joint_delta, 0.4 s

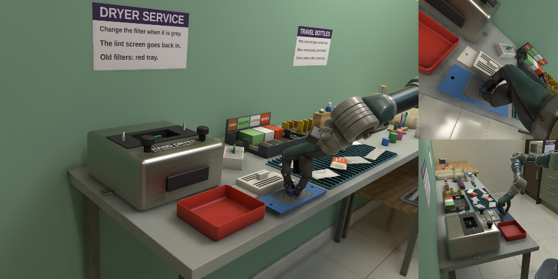R joints 101 106 -129 138 -153 69 -91, 335 -392 27, 0 -1 -100, 77 -64 1, 1, tips 14 35 124, 24 50 126, 5 52 124, -10 42 56, -22 42 51. Torso joints 706. Base. Camera 404 398 372, 17 -94 -30, -98 -20 8

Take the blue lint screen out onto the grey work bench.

R477484497493481492534499t503517494i497491496m500494497r500500500l500500500 B500500500
